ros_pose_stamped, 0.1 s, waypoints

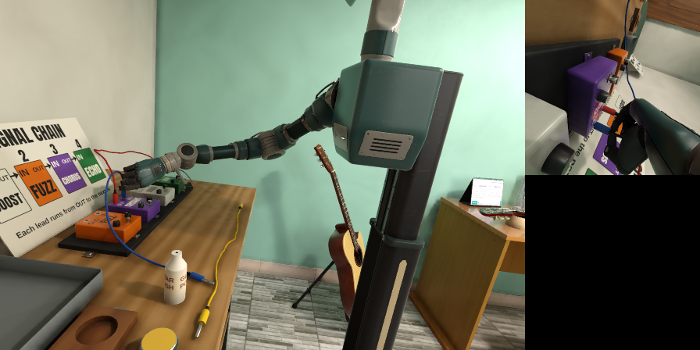R 710 -111 92, 92 4 -38, -6 100 -3, 0, tips 18 37 105, 19 54 108, 7 43 67, -10 41 59, -21 40 54. Base. Camera 291 716 399, -1 -97 -26, -99 -2 12
pose: {position: {x: 0.7098, y: -0.1105, z: 0.0921}, orientation: {x: -0.033, y: 0.831, z: 0.004, w: 0.556}}
gripper: {position: 0.0000}
thumb: {thumb_x: 0.0178, thumb_y: 0.0373, thumb_z: 0.1054}
index: {index_x: 0.0187, index_y: 0.0542, index_z: 0.1084}
middle: {middle_x: 0.0066, middle_y: 0.0435, middle_z: 0.0668}
ring: {ring_x: -0.0100, ring_y: 0.0408, ring_z: 0.0592}
little: {little_x: -0.0214, little_y: 0.0400, little_z: 0.0535}
base: {forward: 0.0000, left: 0.0000, turn_left: 0.000}

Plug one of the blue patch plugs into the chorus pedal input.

pose: {position: {x: 0.7075, y: -0.1118, z: 0.0736}, orientation: {x: -0.035, y: 0.833, z: 0.003, w: 0.552}}
gripper: {position: 0.0002}
thumb: {thumb_x: 0.0198, thumb_y: 0.0496, thumb_z: 0.0982}
index: {index_x: 0.0218, index_y: 0.0406, index_z: 0.0993}
middle: {middle_x: 0.0067, middle_y: 0.0445, middle_z: 0.0628}
ring: {ring_x: -0.0099, ring_y: 0.0424, ring_z: 0.0564}
little: {little_x: -0.0213, little_y: 0.0409, little_z: 0.0519}
base: {forward: 0.0000, left: 0.0005, turn_left: 0.000}
